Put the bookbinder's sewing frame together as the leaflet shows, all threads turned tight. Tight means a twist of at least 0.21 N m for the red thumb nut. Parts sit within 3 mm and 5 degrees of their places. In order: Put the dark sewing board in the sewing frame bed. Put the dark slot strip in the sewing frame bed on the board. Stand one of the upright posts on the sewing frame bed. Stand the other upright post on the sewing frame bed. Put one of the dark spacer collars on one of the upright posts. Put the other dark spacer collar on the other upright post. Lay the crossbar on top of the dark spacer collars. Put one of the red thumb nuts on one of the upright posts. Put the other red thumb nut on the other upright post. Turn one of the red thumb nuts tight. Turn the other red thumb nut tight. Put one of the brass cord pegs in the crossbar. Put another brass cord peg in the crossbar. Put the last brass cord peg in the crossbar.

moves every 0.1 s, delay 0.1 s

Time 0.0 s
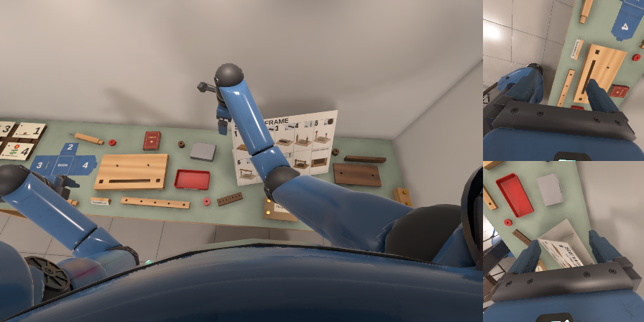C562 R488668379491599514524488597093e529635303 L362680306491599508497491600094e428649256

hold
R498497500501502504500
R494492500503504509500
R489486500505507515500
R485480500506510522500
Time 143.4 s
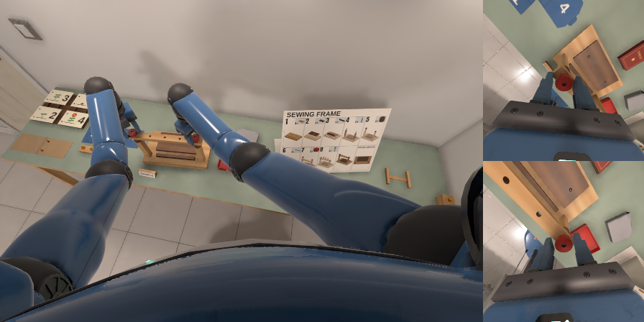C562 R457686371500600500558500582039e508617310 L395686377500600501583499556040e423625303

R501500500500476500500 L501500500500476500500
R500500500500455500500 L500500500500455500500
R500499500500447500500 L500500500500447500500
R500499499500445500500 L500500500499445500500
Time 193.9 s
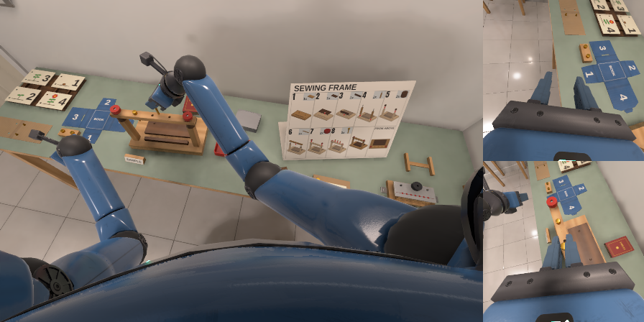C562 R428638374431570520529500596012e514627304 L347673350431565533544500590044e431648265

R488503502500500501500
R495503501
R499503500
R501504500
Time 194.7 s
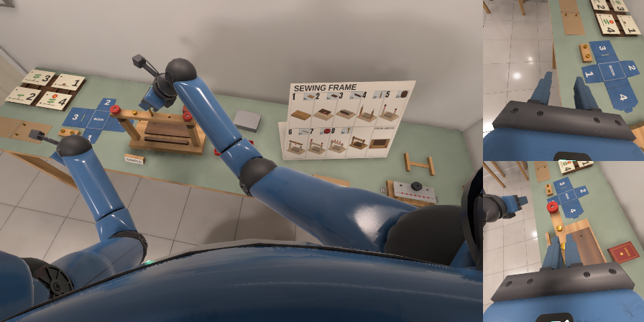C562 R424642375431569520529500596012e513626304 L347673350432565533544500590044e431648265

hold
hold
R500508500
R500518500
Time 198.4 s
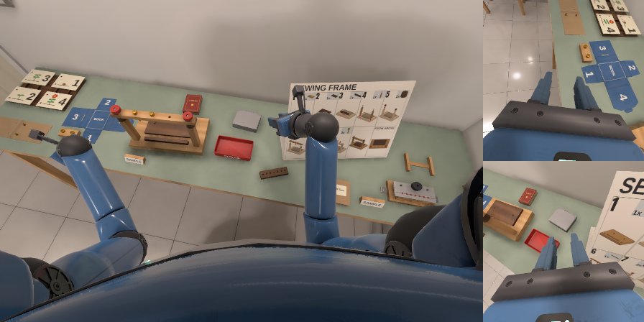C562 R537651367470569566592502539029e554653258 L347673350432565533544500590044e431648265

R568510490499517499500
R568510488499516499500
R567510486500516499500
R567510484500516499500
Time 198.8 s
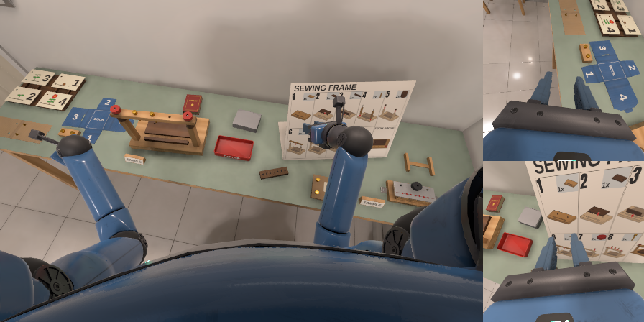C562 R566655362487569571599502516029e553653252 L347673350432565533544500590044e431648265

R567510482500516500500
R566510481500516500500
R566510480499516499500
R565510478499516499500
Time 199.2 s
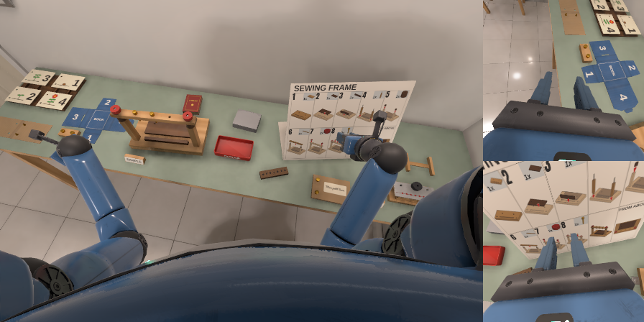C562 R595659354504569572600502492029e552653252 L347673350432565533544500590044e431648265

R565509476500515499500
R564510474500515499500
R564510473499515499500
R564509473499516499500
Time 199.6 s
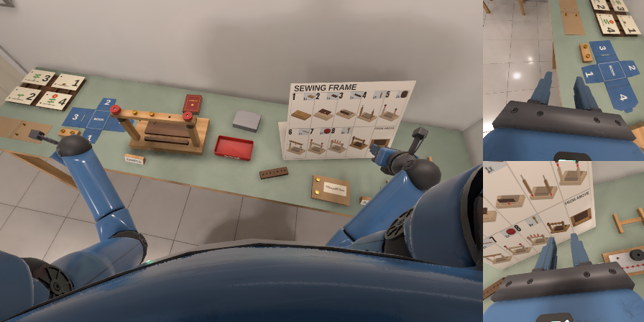C562 R622664343520569569596502471029e555653255 L347673350432565533544500590044e431648265

R563509473499515499500
R563509472499515499500
R564509472500515500500
R564509472500515500500
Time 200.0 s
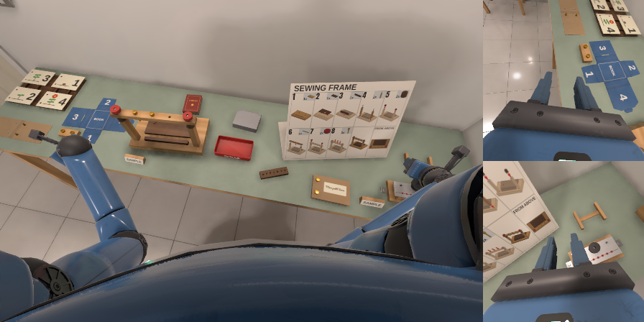C562 R650667331535570562587501450029e564652260 L347673350432565533544500590044e431648265

R563509472499516499500
R563509472499516499500
R563509471499515499500
R563509471500515499500
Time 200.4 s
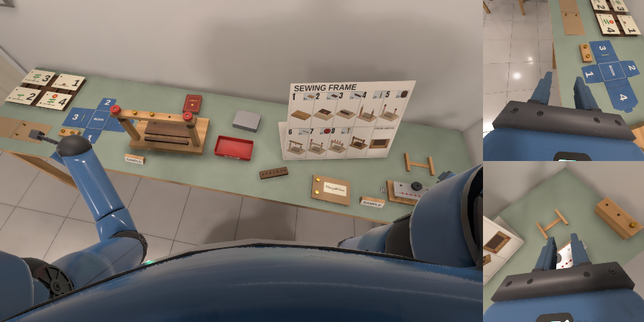C562 R677671319548570553573501432029e578649263 L347673350432565533544500590044e431648265

R562509471500515500500
R562509471499515500500
R557509473499514499500
R549510476500512499500
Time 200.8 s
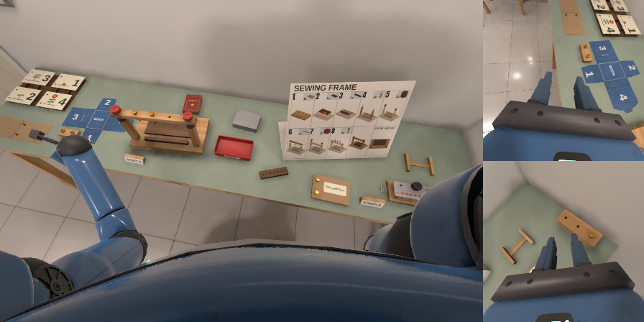C562 R704675307558570541557501418029e594643264 L347673350432565533544500590044e431648265

R531514485500508499500
R514517493
R503512498499501500500
hold
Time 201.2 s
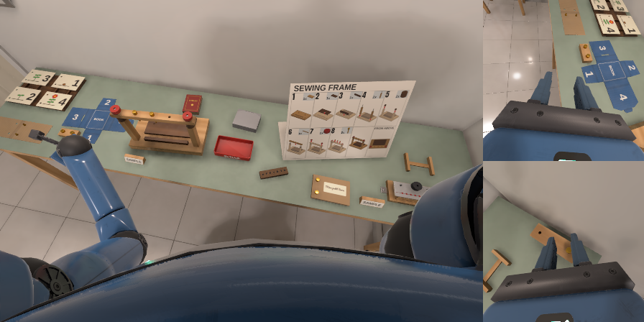C562 R715681302562570536549500413029e600639264 L347673350432565533544500590044e431648265

hold
hold
hold
hold
R501509498500501500500
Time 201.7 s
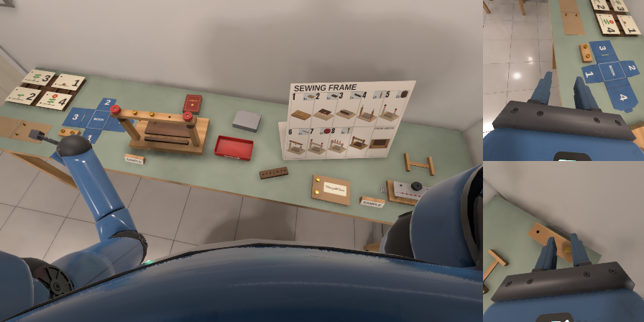C562 R715682302562570535549500413029e600640264 L347673350432565533544500590044e431648265

R501518496
R500520497
R500515498501500499500
R500508499
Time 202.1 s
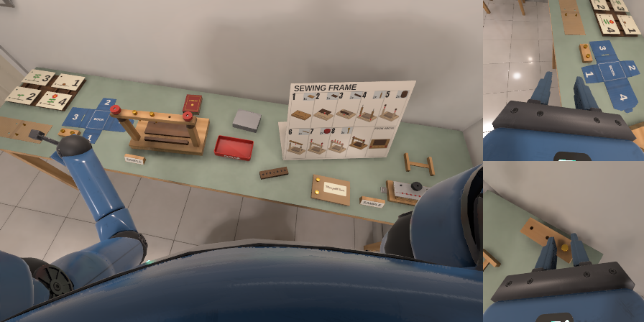C562 R715689301563569535549500413029e600639264 L347673350432565533544500590044e431648265

hold
hold
hold
R500500500500500500477
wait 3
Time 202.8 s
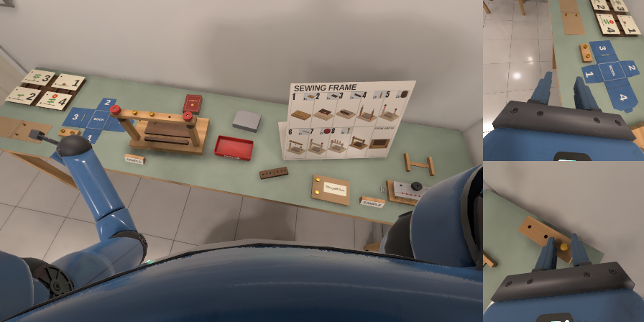C562 R715690300563569535548500413029e600639264 L347673350432565533544500590044e431648265

hold
hold
hold
hold
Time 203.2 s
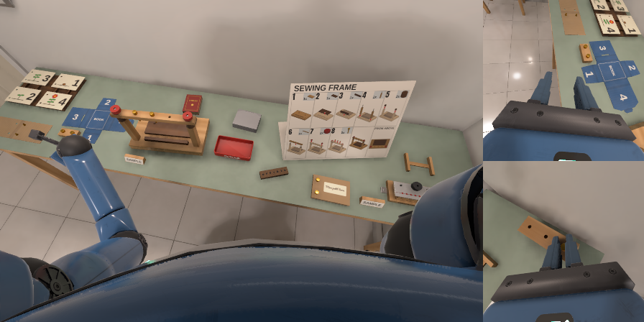C562 R715690300563569535548500413012e600639264 L347673350432565533544500590044e431648265

R500494500
R500485500
R500478500
R500475500
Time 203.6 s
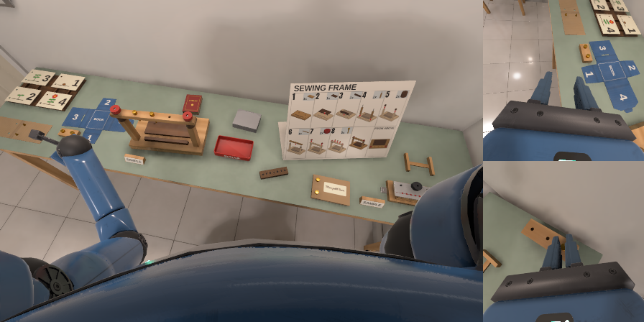C562 R715684301563569535548500412012e600640264 L347673350432565533544500590044e431648265

R491476504500498500500
R475478512500495501500
R459482520500491501500
R447486525500488500500
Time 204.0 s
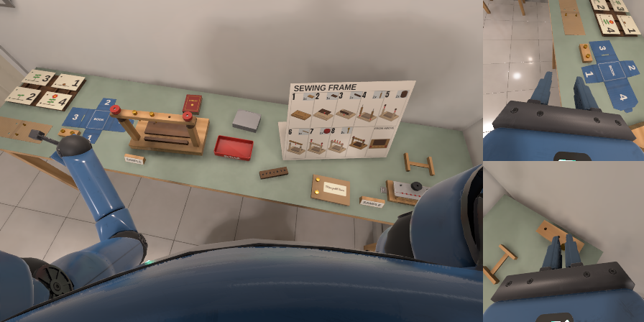C562 R705675305560570539555500416012e592644264 L347673350431565533544500590044e431648265

R441488527500486500500
R439488529501485500500
R439488529501485500500
R439489528500486501500
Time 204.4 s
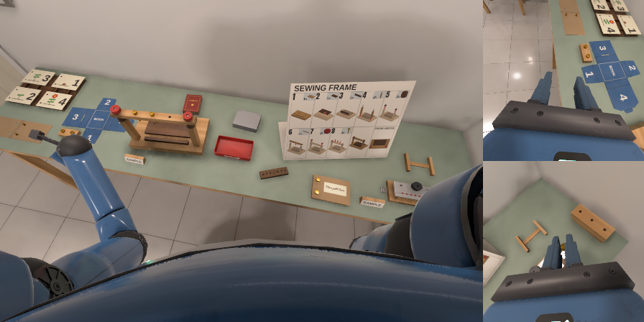C562 R679669317551569551571500430012e576650262 L347673350432565533544500590044e431648265

R440489528500486501500
R439488529501485501500
R439488528501485500500
R438489528501485500500
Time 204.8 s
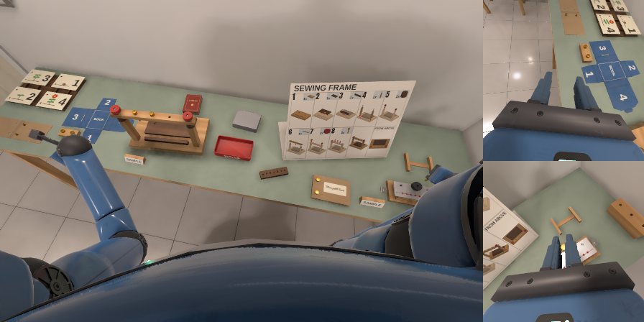C562 R652664329539569561584500446012e563652259 L347673350431565533544500590044e431648265

R438489528501486501500
R439488528500486501500
R438488528500485501500
R438488527501485501500
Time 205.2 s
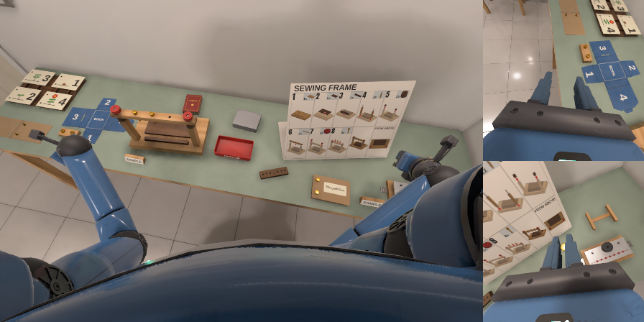C562 R625659341525570567593501465012e555653256 L347673350431565533544500590044e431648265

R438488526501485501500
R437488524501485501500
R437488523501485500500
R436488522500485500500
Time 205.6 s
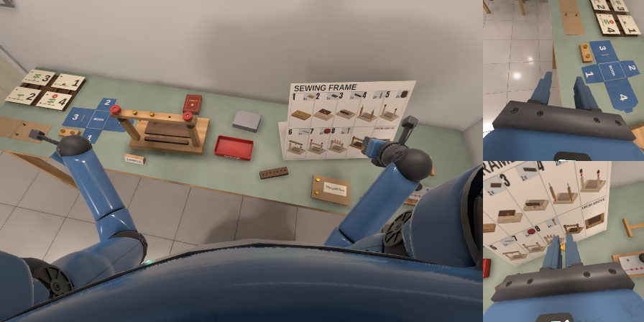C562 R598654352510569572599501485012e553653253 L347673350431565533544500590044e431648265

R435488520500485501500
R435488519501484501500
R434487517501484501500
R434487515500484500500
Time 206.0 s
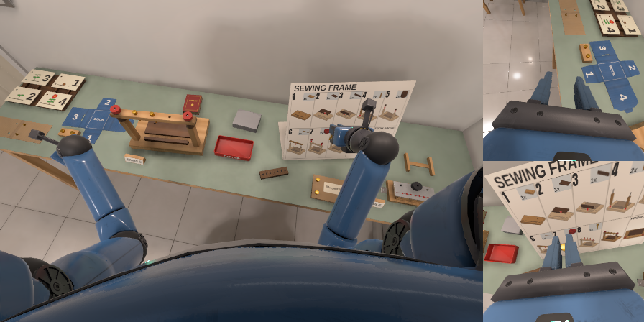C562 R570648360493569572600502508012e554653254 L347673350431565533544500590044e431648265

R434487514500484500500
R433487512500484501500
R433487511500484501500
R433487510501484500500
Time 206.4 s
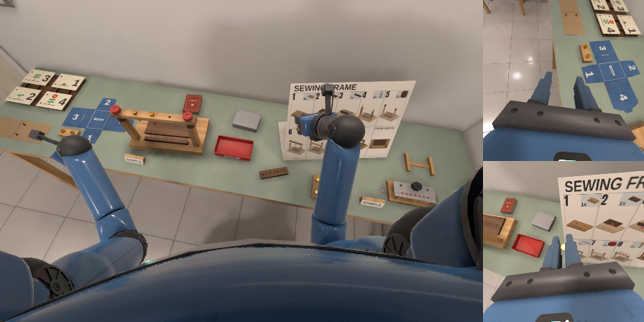C562 R541643365477569568595501531012e554652262 L347673350431565533544500590044e431648265

R433487508501483500500
R432487506500483501500
R432486506500484501500
R432486506500484500500
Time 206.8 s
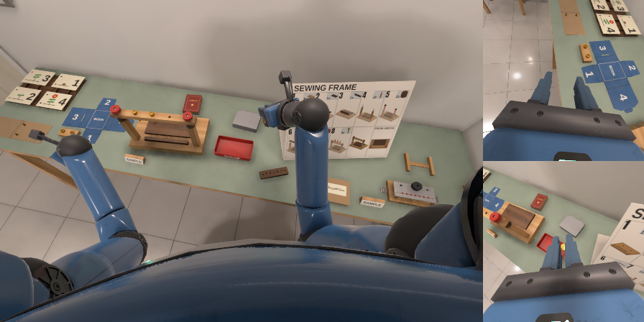C562 R512637368461569561585501552012e549650274 L347673350431565533544500590044e431648265

R432487506500483500500
R433487506500483501500
R433486505500484501500
R433486505500484500500
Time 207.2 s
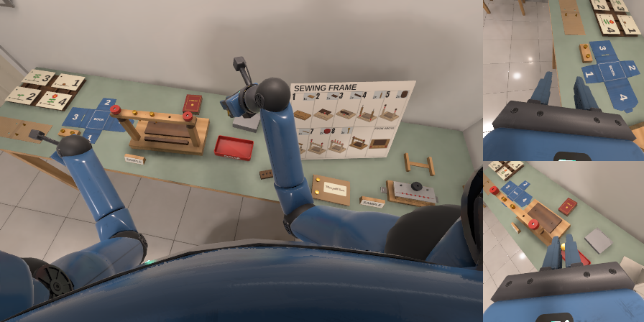C562 R486632370449569552572501569012e541647284 L347673350431565533544500590044e431648265

R433487505501484500500
R434487505501484500500
R440495504500485500500
R450511503500488501500
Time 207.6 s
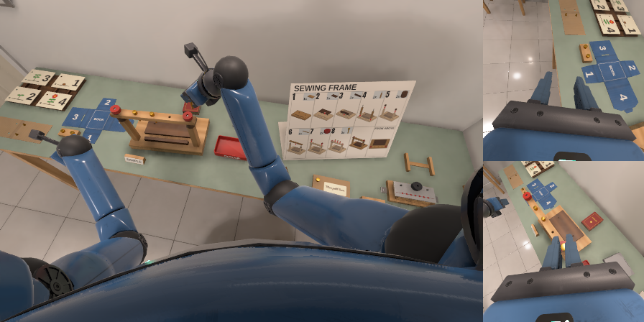C562 R455628372439570537552500586012e526636298 L347673350432565533544500590044e431648265

R467521502500492501500
R486522501
R496517500
hold
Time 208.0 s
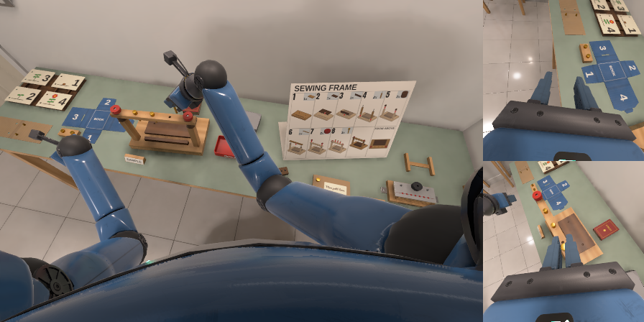C562 R446637372436569532546501589012e524636297 L347673350432565533544500590044e431648265

hold
R500500500
hold
hold
